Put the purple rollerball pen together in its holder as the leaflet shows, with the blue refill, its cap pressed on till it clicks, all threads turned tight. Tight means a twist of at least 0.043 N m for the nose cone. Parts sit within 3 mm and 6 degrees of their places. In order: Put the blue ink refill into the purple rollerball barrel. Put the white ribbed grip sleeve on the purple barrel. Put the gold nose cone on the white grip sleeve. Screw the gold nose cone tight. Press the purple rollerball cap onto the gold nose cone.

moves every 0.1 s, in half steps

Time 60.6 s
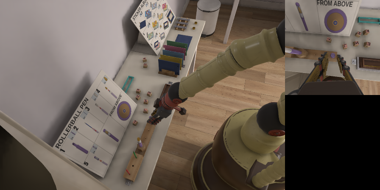C556 R485733373460591510524500597032e583591350

hold
hold
R497508503
R490520504
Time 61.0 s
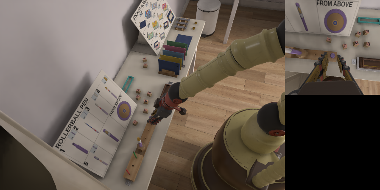C556 R485733374459591510524500597032e582591350

R490524504
R490518504
R494510503500500503500
R499506501500500503468
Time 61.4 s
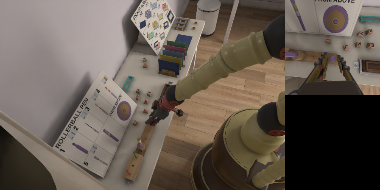C556 R482738374459591510524500597032e577593352

R501504501
R501502501500500500500
hold
hold
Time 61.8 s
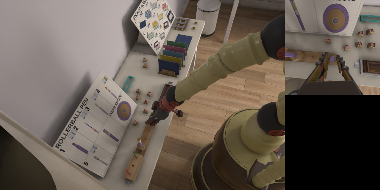C556 R482739374459591510524500597023e575594352

hold
hold
hold
hold
